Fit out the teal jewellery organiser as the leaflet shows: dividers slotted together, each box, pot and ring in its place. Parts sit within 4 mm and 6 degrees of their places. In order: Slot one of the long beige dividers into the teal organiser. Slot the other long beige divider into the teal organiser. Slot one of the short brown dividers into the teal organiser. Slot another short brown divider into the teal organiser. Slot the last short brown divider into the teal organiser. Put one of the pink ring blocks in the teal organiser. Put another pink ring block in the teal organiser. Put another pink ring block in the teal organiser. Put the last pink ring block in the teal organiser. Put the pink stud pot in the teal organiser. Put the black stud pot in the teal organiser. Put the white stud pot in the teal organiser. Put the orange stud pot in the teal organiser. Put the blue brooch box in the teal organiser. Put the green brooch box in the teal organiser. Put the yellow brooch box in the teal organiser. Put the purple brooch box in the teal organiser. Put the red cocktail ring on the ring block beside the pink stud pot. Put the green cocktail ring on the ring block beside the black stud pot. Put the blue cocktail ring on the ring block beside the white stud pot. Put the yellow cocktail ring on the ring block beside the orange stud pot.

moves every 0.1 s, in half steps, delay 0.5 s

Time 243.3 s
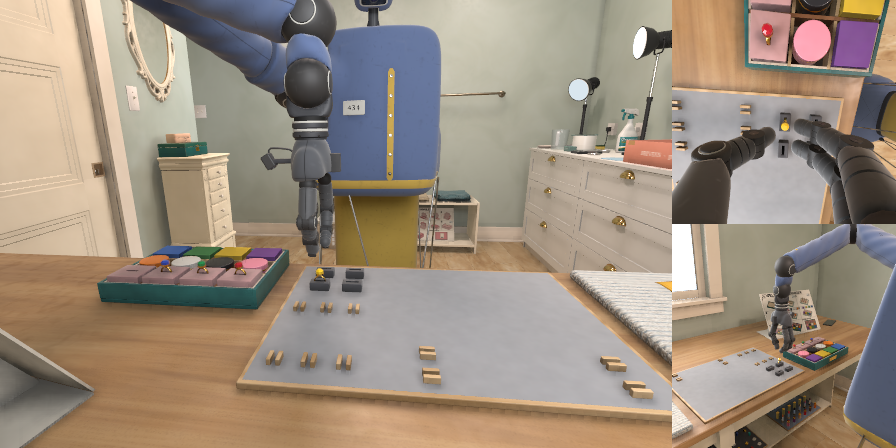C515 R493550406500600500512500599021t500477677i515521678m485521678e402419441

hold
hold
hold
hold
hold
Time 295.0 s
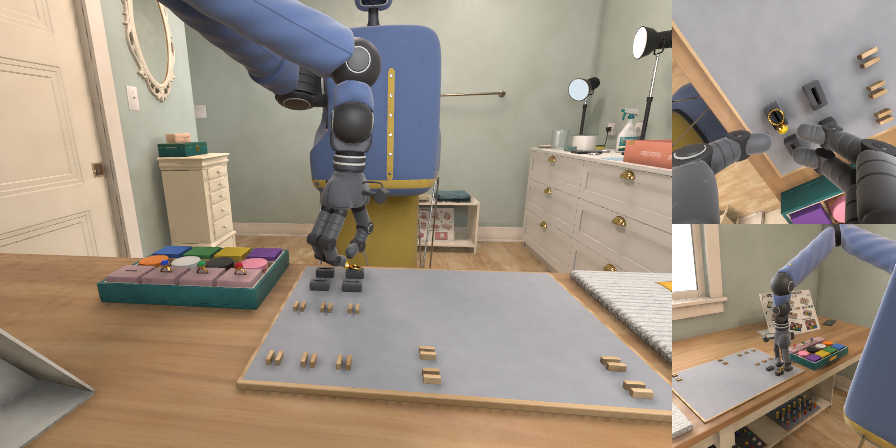C515 R503563421492600503431496427028t500473659i515525660m485524660e418421431

R504490502500552498500
R502492500498552498500
R502492500498554500500e482510505
R504490502500554500500e484508505
R504490502500552500500e482510505
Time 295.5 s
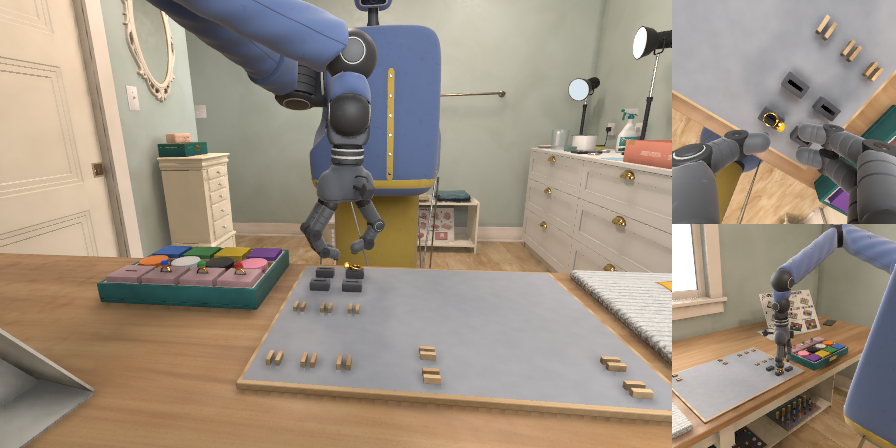C515 R503560421495600505405497468030t500473659i515525660m485525660e414423432

R502492502498552500500e480512505
R502490502498552500500e480514505
R502490502498552500500e482512505
R502490502498552500500e482506507
R504490502498552500500e486508505
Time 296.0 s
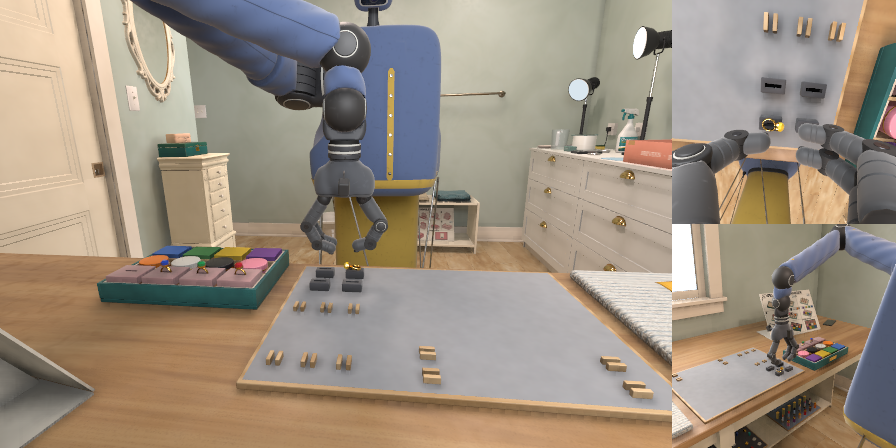C515 R504558421498600506402497519030t500473659i515525660m485525660e409426434

R504490500500552500500e488510505
R504490500500552500500e488508505
R502490502498552500500
R502490502498552502500
R504492502498554502500
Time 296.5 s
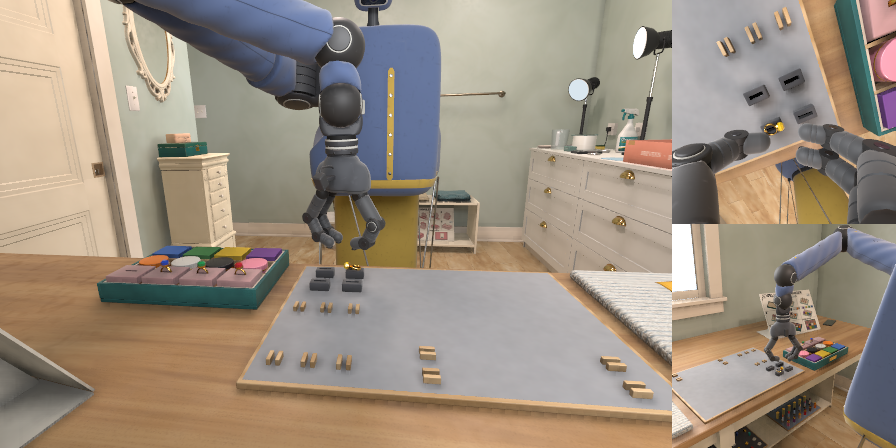C515 R504556421501600504423498564030t500473659i515525660m485525660e406427435

R506492502498554500500
R504490502500552500500e496504502
R502490502500552502500e496496502
R504490502500552502500
R504490502500552502500
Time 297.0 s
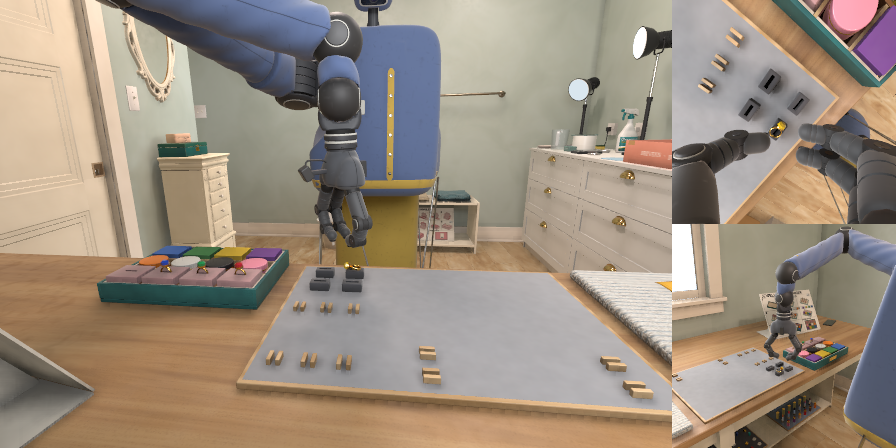C515 R505554420502600502465499594030t500473659i515525660m485525660e404429436

R504490500500552502500e502492500
R504492502500552502500e512464503
R504492502500544502500e512470503
R502492502498536502500e500488504
R502494502500526500500
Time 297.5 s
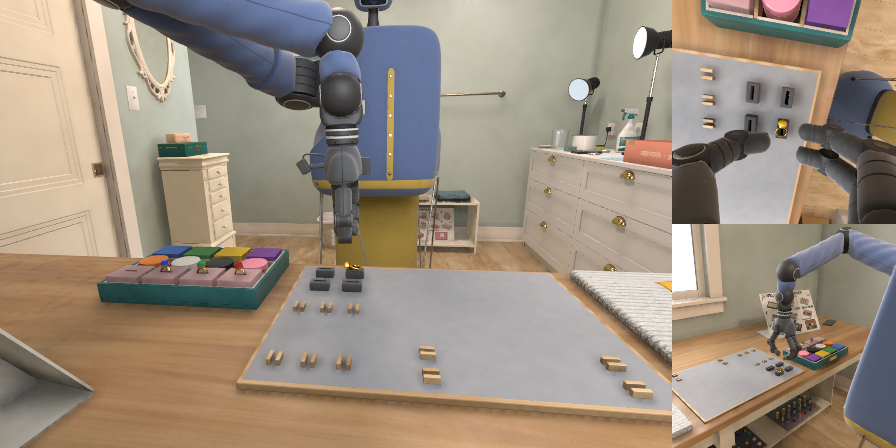C515 R505552420502600501515499599030t500473659i515525660m485525660e404429436

R502494502500514500500
R502496500500508500500
hold
hold
hold
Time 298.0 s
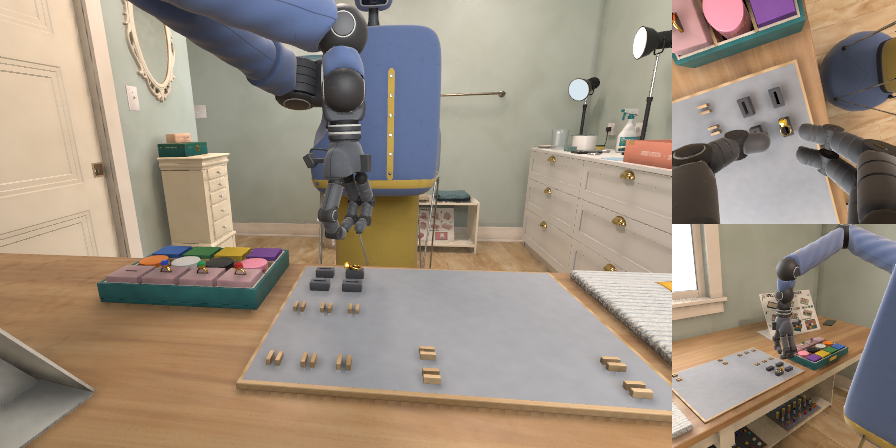C515 R505551420501600500551500586030t500473659i515525660m485525660e406424436

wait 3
Rt500498503i500503503m500503503
Rt500485513i500516513m500516513
Rt500464519i500540519m500540519
Rt500449515i500549515m500549515
Rt500454505i500542505m500542505
hold
Rt500487497i500514498m500514498
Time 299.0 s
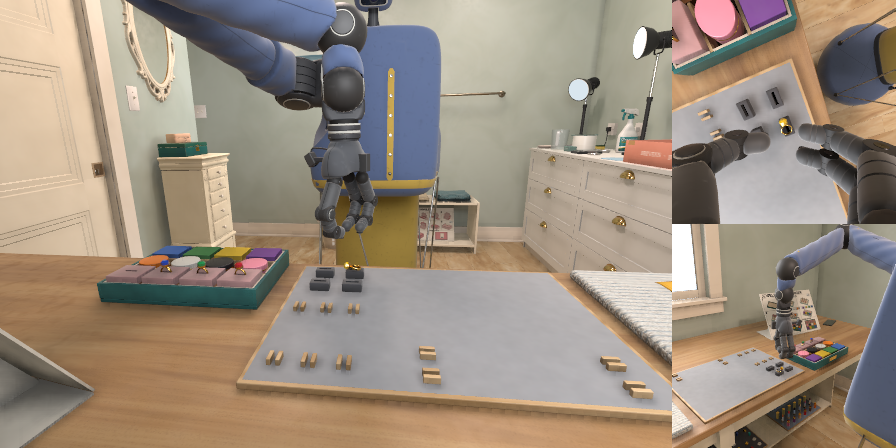C515 R505550420501600500554500584034t500471661i515527662m485527662e406424436

Ri500508498
Rt500497499
Rt500508500i500491500m500491500
Rt500512500i500488500m500488500
Rt500512500i500489500m500490500
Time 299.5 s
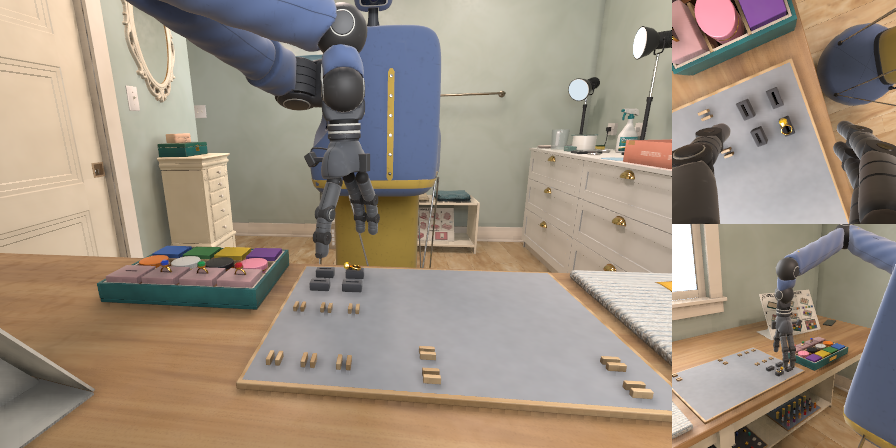C515 R505550420501600500554500584150t500411678i515584679m485584679e406424436

Rt500509499i500490499m500491499
Rt500507499i500489499m500490499
Rt500506500i500489500m500490500
Rt500506500i500488500m500489500
Rt500507500i500487500m500488500
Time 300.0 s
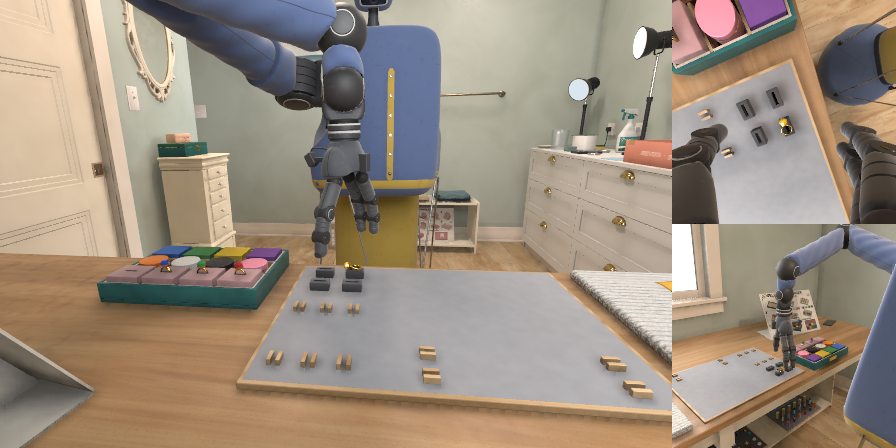C515 R505550420501600500554500584138t500418677i515579679m485579679e406424436

Rt500508500i500488500m500489500
Rt500508500i500488500m500489500
Rt500508500i500488500m500488500
Rt500509500i500488500m500488500
Rt500509500i500488500m500488500
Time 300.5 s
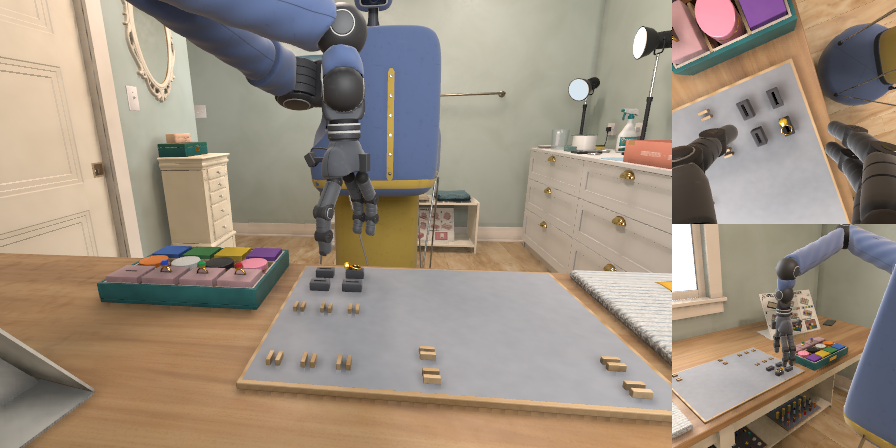C515 R505550420501600500554500584111t500429677i515563678m485564678e406424436

Rt500510500i500488500m500488500
Rt500510500i500488500m500488500
Rt500512500i500488500m500488500
Rt500512500i500488500m500487500
Rt500512500i500490500m500487500
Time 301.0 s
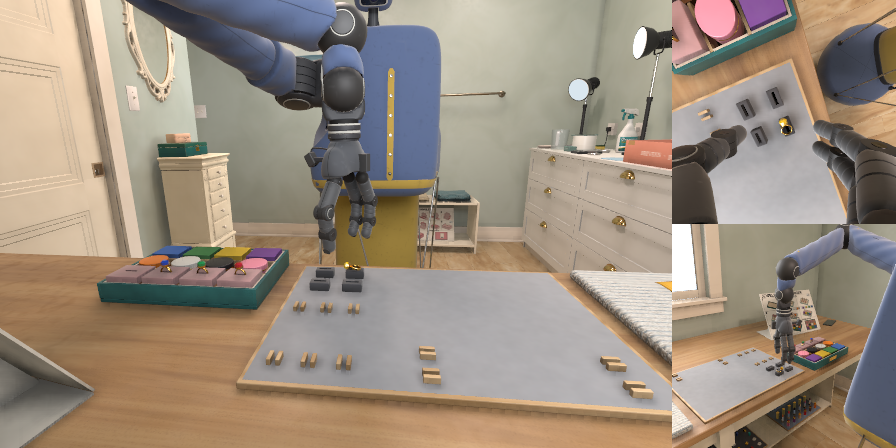C515 R505550420501600500554500584080t500442677i515544678m485546678e406424436

Rt500512500i500495500m500494500
Rt500512500i500496500m500495500
Rt500512500i500498500
Rt500501499i500497499m500496499
Rt500502499i500496499m500496499
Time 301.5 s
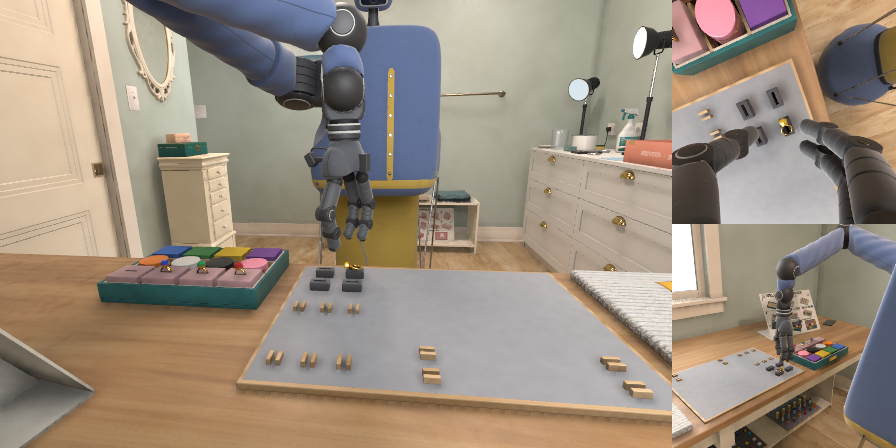C515 R505550420501600500554500584045t500459677i515526678m485528678e406424436

Rt500501500i500499500m500499500
Rt500506500i500498500m500498500
Rt500505499m500499499
Rt500502500i500502500m500502500
hold
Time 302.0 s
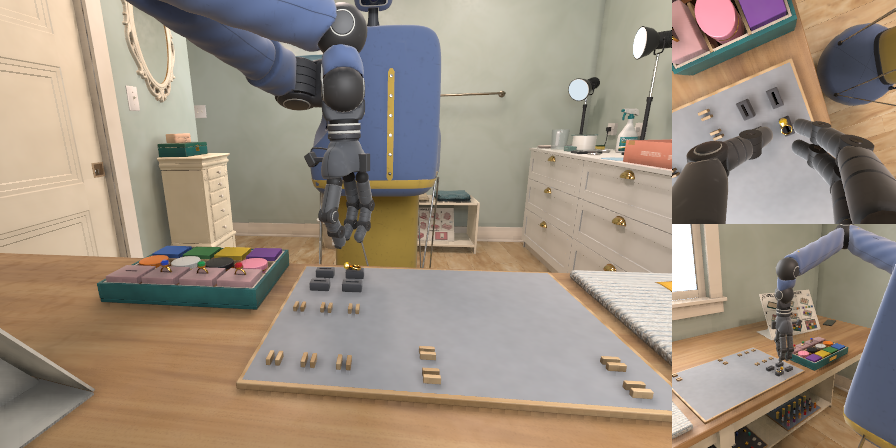C515 R505550420501600500554500584025t500472676i515520678m485520678e406424436

Rt500500501
hold
hold
hold
R500498502497502488500
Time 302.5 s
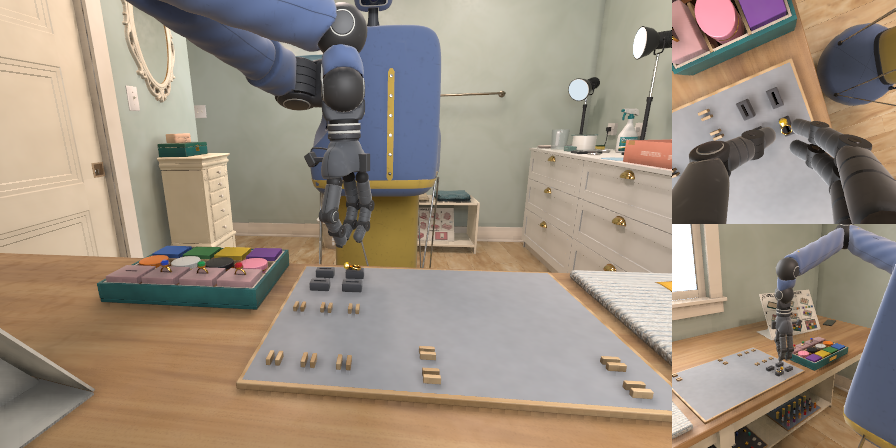C515 R505550420501600500554500584020t500477676i515520678m485520678e406424436

R498496500496502474500
R494496500496500464500
R494498500496500460500
R496498500496500460500e384570577
R498498498496500460500
R498500498496502460500
R496504500496502460500
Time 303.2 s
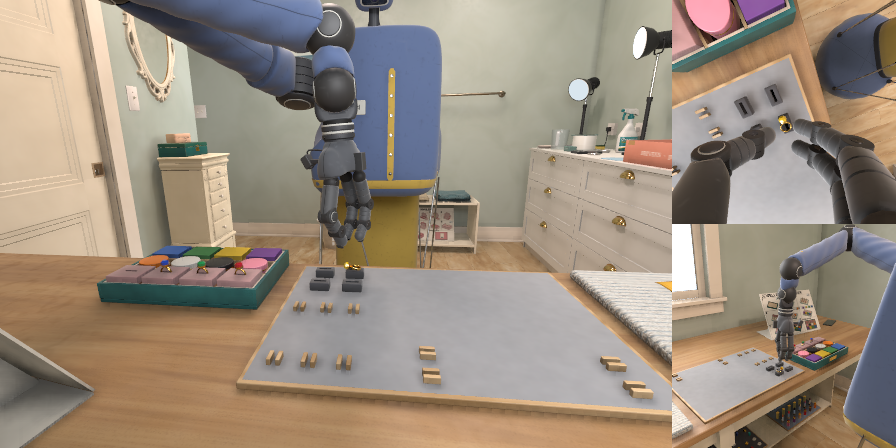C515 R505550420513599498555494584021t500477677i515521678m485521678e391431444

R496504500494500460500
R498504500494500460500e425580589
R498508500496502458500
R496514498496502460500
R496524498494500474500e467556552
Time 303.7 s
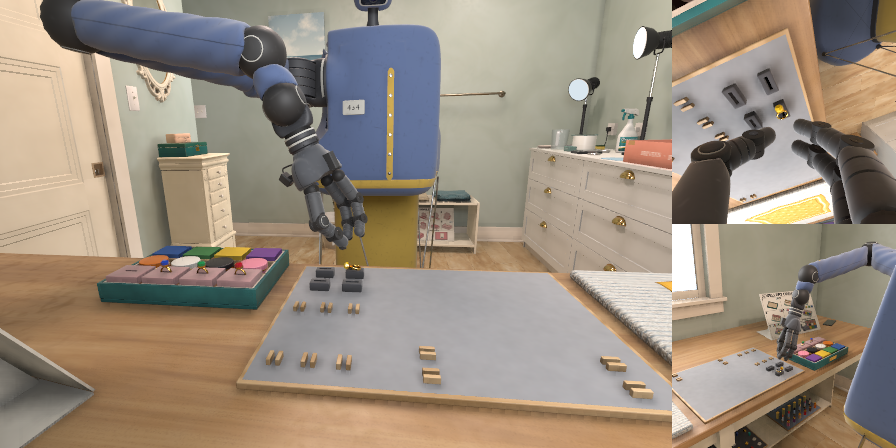C515 R505550419547588494550479584021t500478677i515521678m485521678e364450464

R500532500497500488500e487532523
R504532502
R502530502
R500520502
R500512502
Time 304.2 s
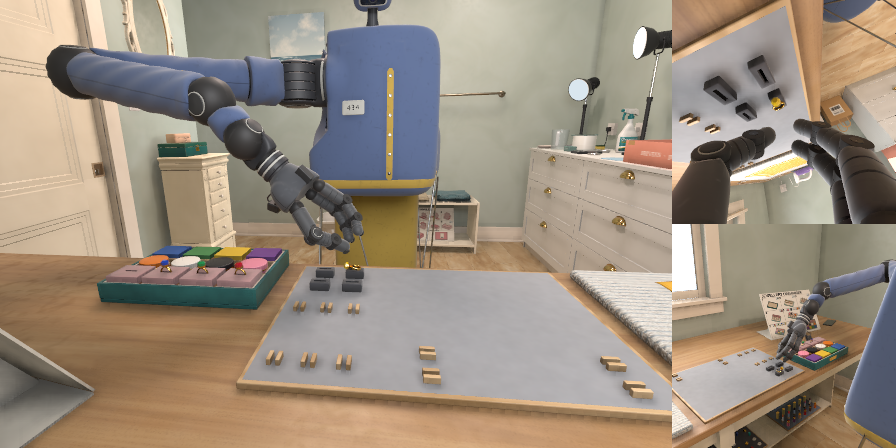C515 R504553419573567490542467585021t500478677i515521678m485521678e351468482

R502506502
R502502502
hold
hold
hold
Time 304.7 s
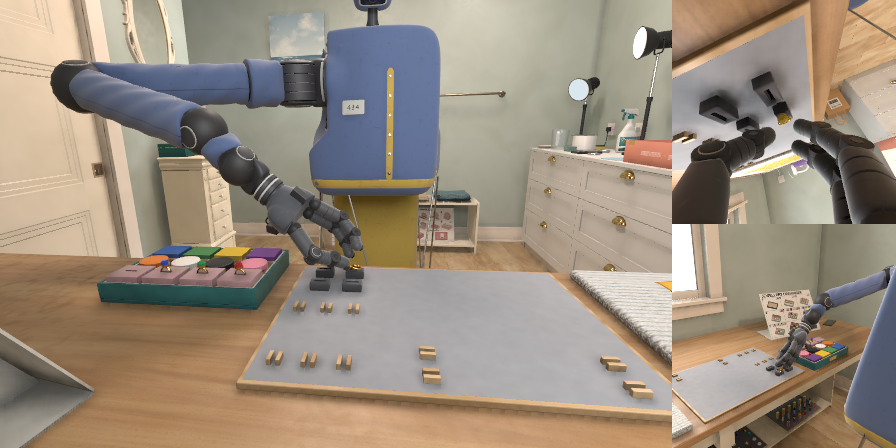C515 R504560419575565490541466585021t500478677i515521678m485521678e351472483

R502498500
hold
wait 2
R502502504
R502508504
R502510504500500498500
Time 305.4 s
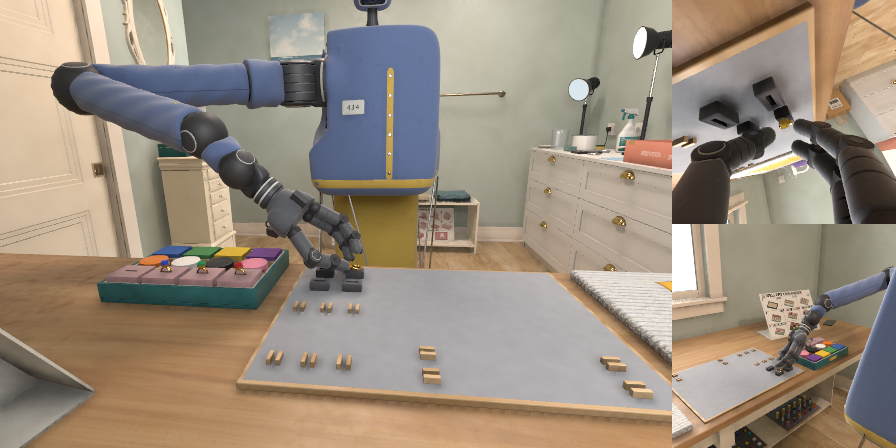C515 R504562419575565490541466585021t500478677i515521678m485521678e351473483

R502508504
R502504502
R502500502
hold
Rt500504500i500497500m500496500
Rt500505500i500496500
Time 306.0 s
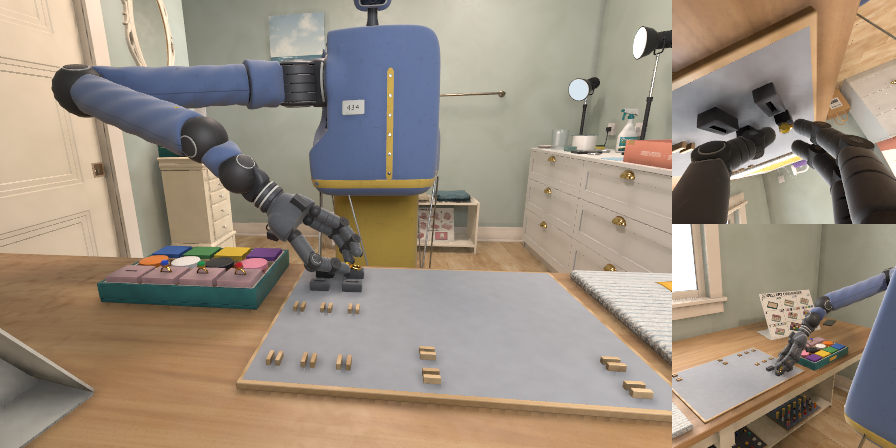C515 R504564419576564490540466585021t500478677i515521678m485521678e351474483

Rt500505500i500496500m500495500
Rt500505500i500496500m500495500
Rt500505500i500496500m500495500
Rt500505500i500496500m500495500
Rt500500499i500501500m500495500
Rt500499500m500495500
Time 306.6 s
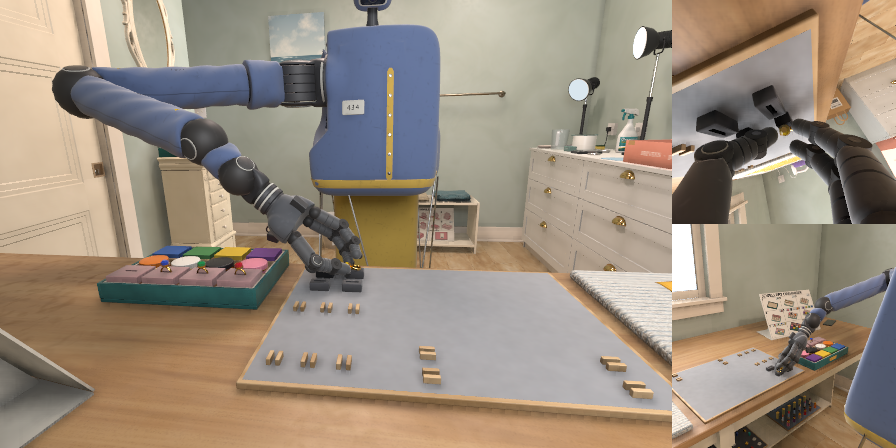C515 R504564419576564490540466585013t500482677i515518678m485517678e351475483

Rm500495500
Rt500504499i500497499m500499499
Rt500505498i500496499
R502490502i500496499m500501499
R502482502t500503499i500496499
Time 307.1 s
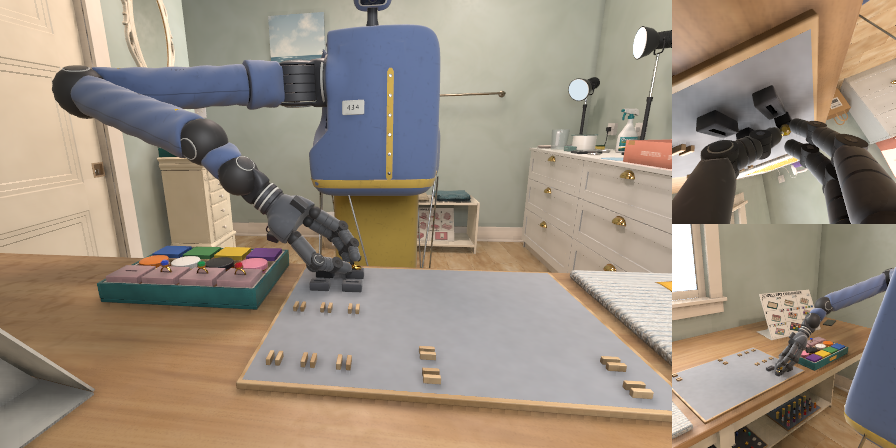C515 R504564419576564490540466585006t500485677i515517678m485510678e351475483

R502480502
R502480502
R502484500
R502490500
R502494502
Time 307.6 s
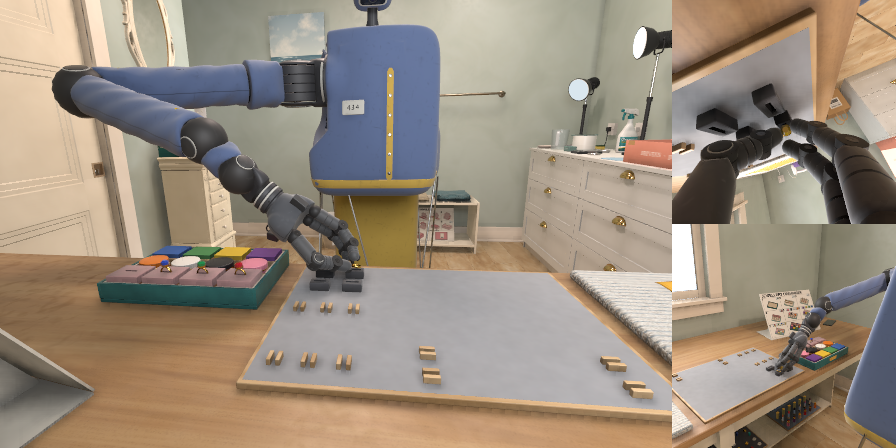C515 R504563419576564490540466585003t500487676i515517678m485509677e350474483

R502494502
Re500494500
hold
hold
hold
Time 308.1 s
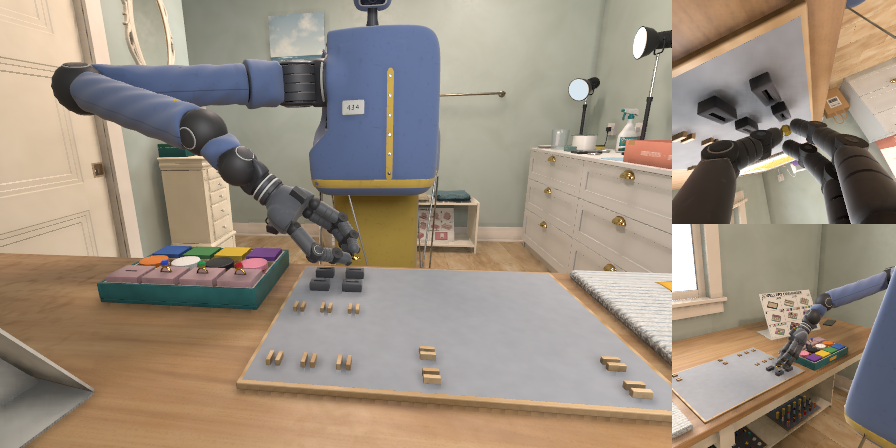C515 R504559419576564490540466585003t500487676i515517678m485509677e350473484

hold
R502480502
R502460502
R502450502
R502446502
R496446500498498504500e494466508
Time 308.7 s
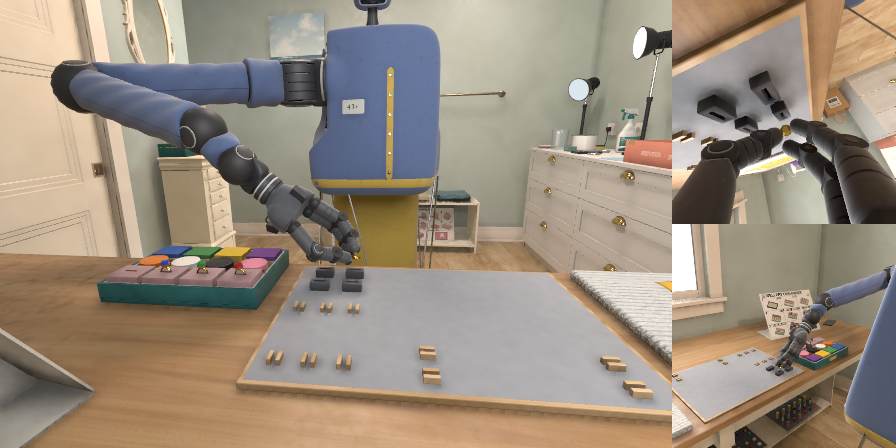C515 R504559419576564490540466585003t500487676i515517678m485509677e350472483

R486452499500494508500e496458504
R466464496503486514500e498458502
R446480493501478522500e508452494
R436492494502474528500e513444483
R434496494500474530500e519442479
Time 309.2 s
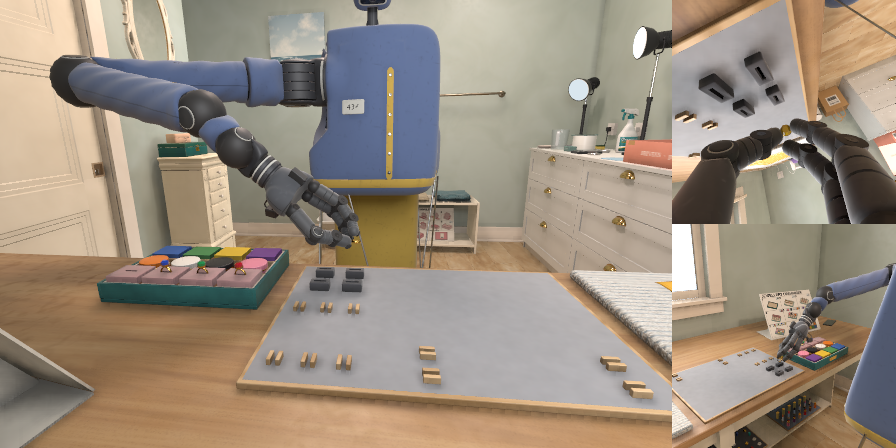C515 R504548419576564489540466585003t500487676i515517678m485509677e349465485

R433498492500474530500e525442475
R433498492498472530500
R434498494496472530500
R434500494494474530500
R434500496494474530500
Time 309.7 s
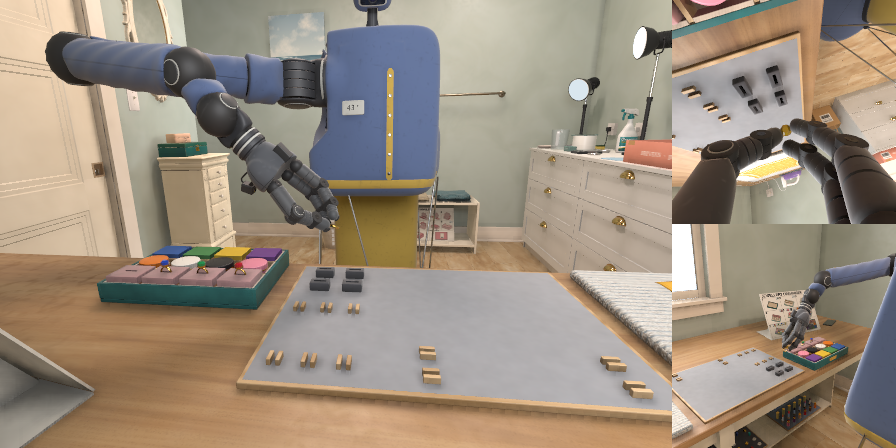C515 R490542418564577502531472591003t500487676i515517678m485509677e351451483

R434498496492472531500i500495498e529448478
R434498496490472531500
R434498496490474531500
R434500496488474529500
R434500496486474529500e510468499
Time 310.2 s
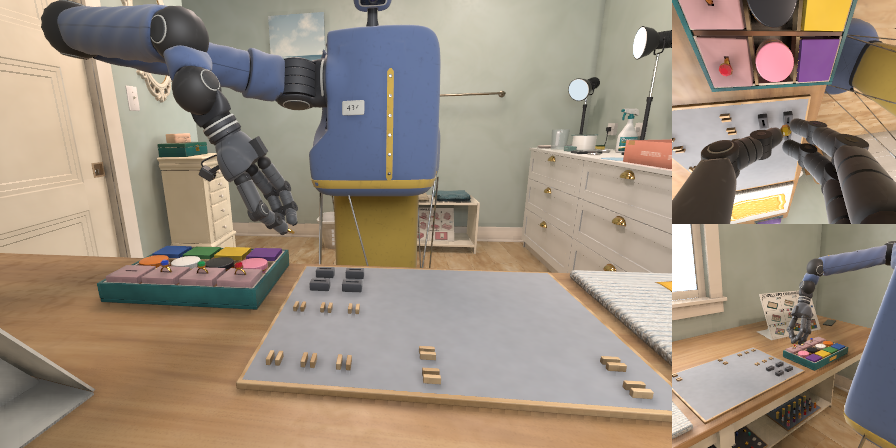C515 R471543416541591511514482597003t500487676i515517678m485509677e356438478

R432500498486474527500e506470506
R432500496484472527500
R432500496481472525500
R432502498481474525500
R432500498479474523500
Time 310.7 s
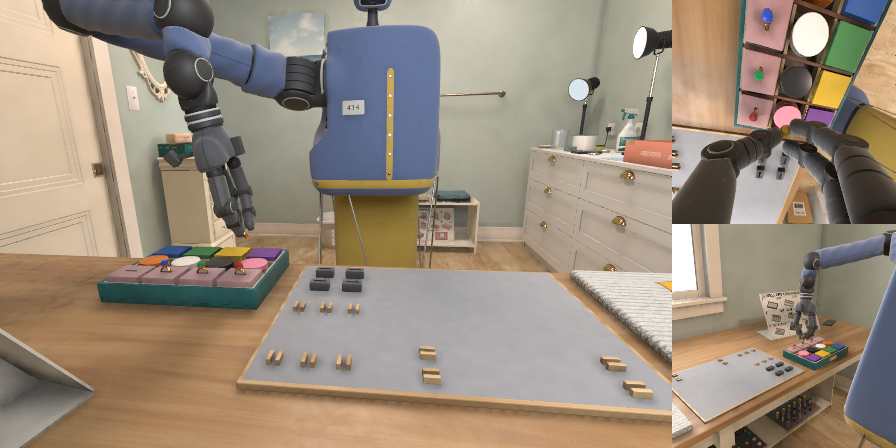C515 R451543415514599508492493599003t500487676i515516678m485509677e360428477

R432500498479474521500e474504542
R432502500477474521500e467510552
R432502498477474519500e462522560
R432502498477474517500
R436504500477476517500
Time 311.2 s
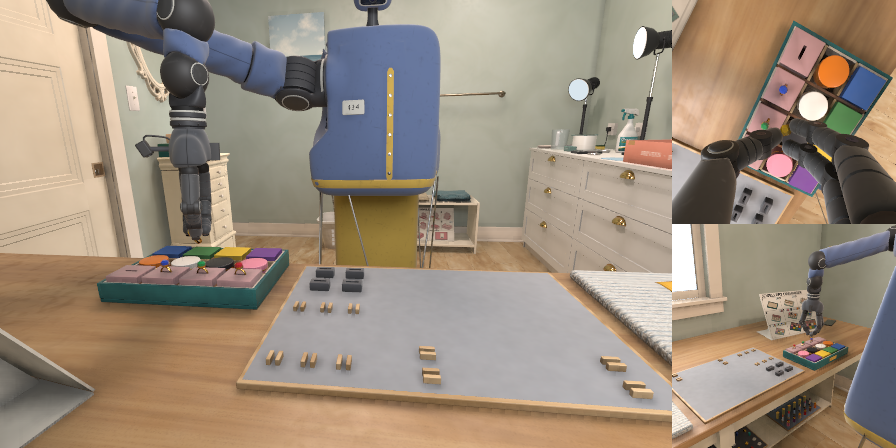C515 R433544414494600495471503596003t500487676i515516678m485509677e358425482

R452512501481482513500
R472520502488490507500
R488526501494494504500
R498528500
R502520502498500500500
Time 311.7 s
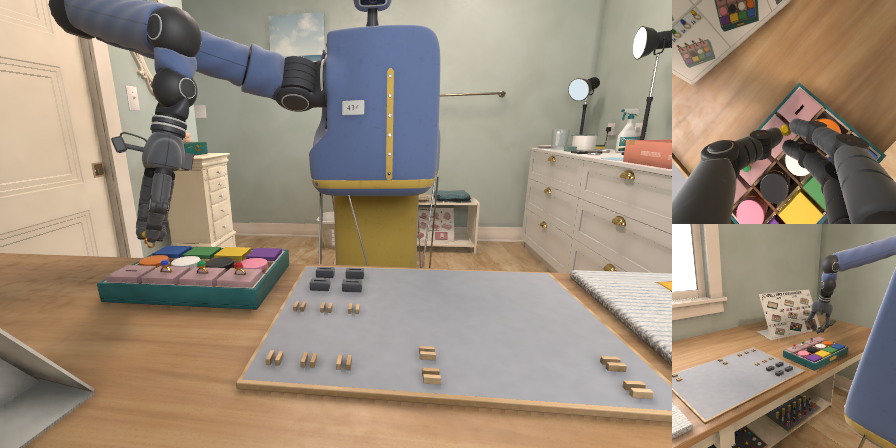C515 R412545412480593470445515582003t500487676i515516678m485509677e347431501

R502510502e496506506
R502504502
R502500502
hold
hold
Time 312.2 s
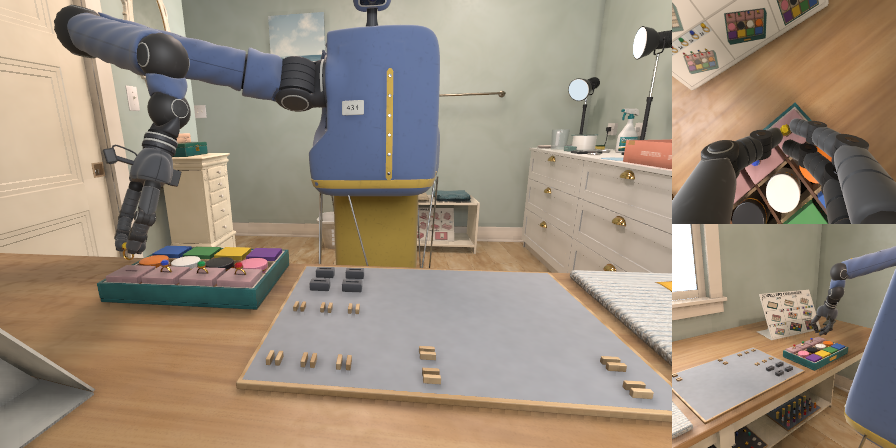C515 R406551412478590461438518576003t500487676i515516678m485509677e343437506

R502498502
hold
hold
hold
R502500504500498500500
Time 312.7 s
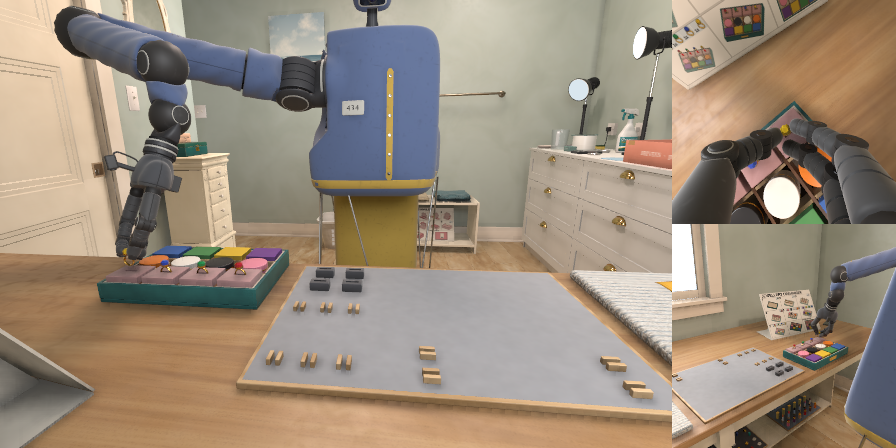C515 R406553412479590461438518576003t500487676i515516678m485509677e343437506

R502504506500494500500
R502506506
R502504504
R502502500
R502502500
R504502502
R504500502
R502496502
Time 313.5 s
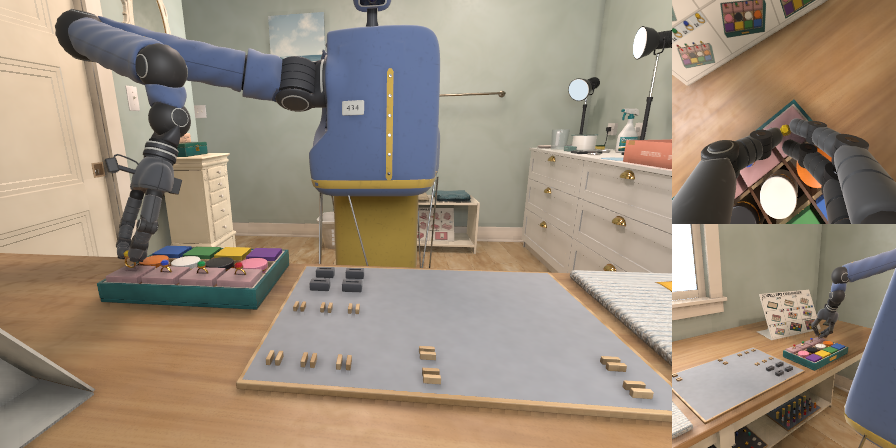C515 R406554413480590461436518575003t500487676i515516678m485509677e343439507

hold
hold
hold
hold
hold
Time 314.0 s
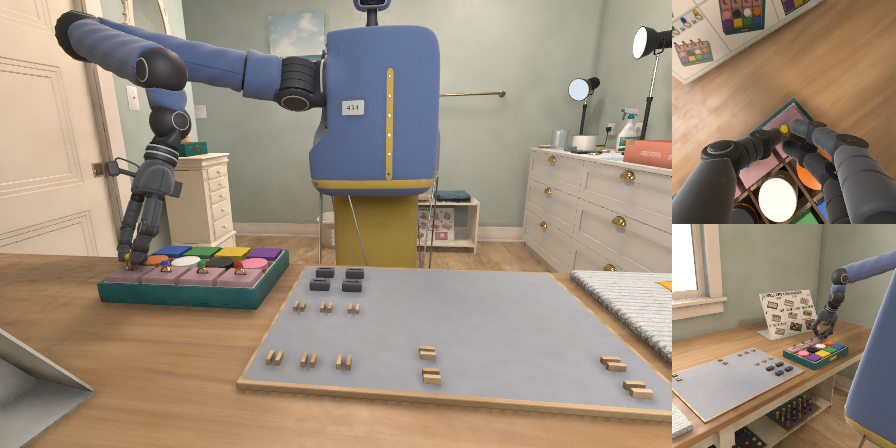C515 R406555413480590460436518575003t500487676i515516678m485509677e343439507

R502498500
R502498498
R502498496
R502498496
R502498496
hold
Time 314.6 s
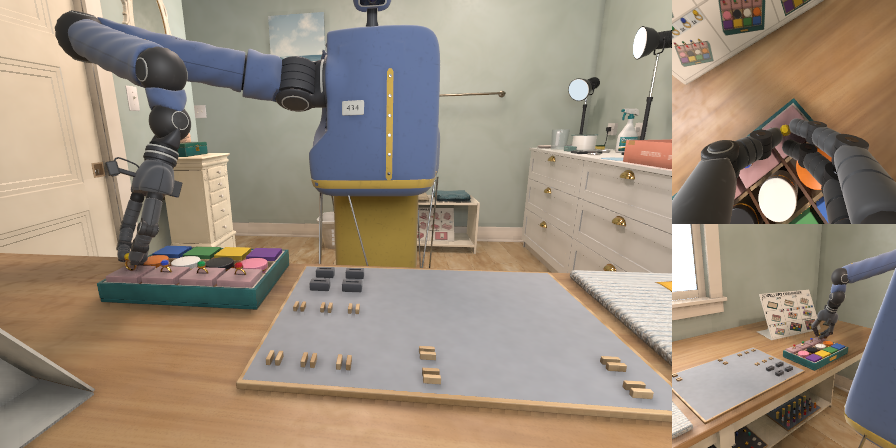C515 R406555412480590460436518575003t500487676i515516678m485509677e342439507

hold
R502498504
R502498506
R504498506
R504498504
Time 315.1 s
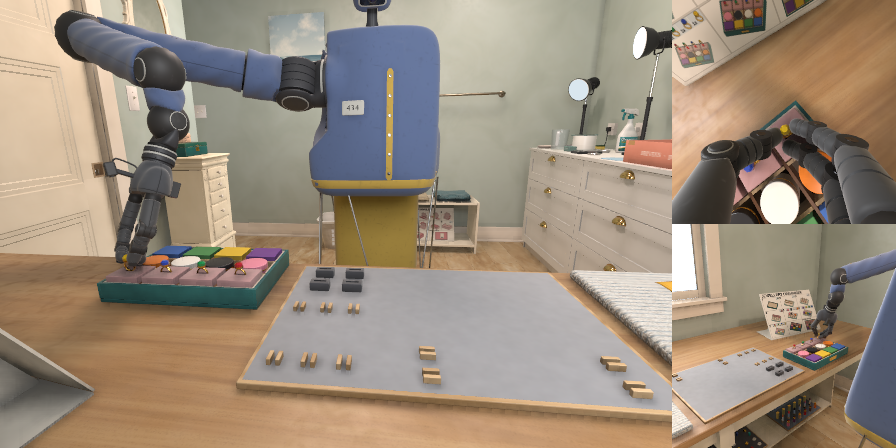C515 R405555411480590461436518575003t500487676i515516678m485509677e343439506

hold
hold
hold
hold
hold
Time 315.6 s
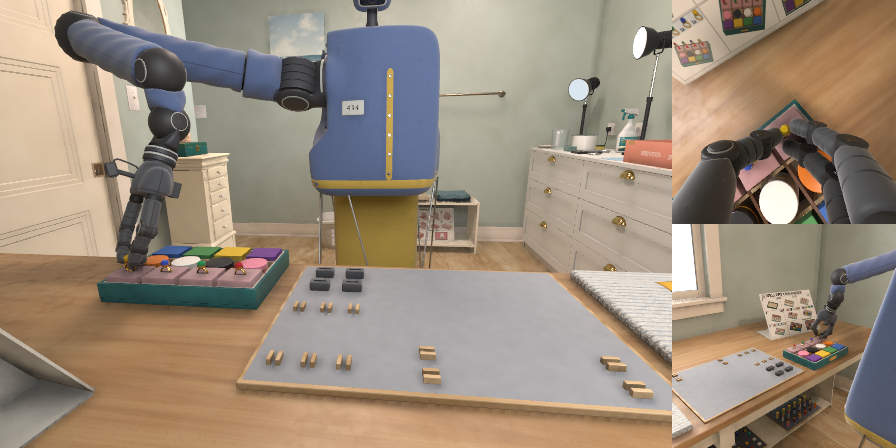C515 R406556412480590460436518575003t500487676i515516678m485509677e343439506

R502498504
hold
R502498504
R502500504
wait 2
R502498502
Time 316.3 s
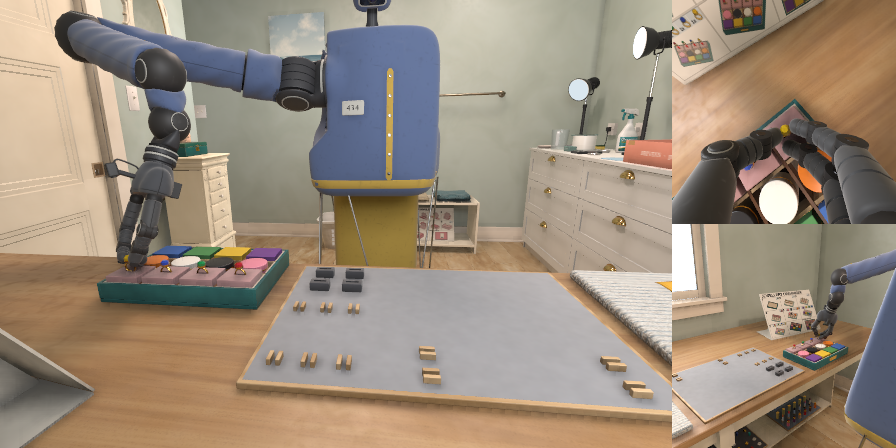C515 R406556412480590460436518575003t500487676i515516678m485509677e343439506

R502500502
Re494516506
R502496502e496506506
hold
hold
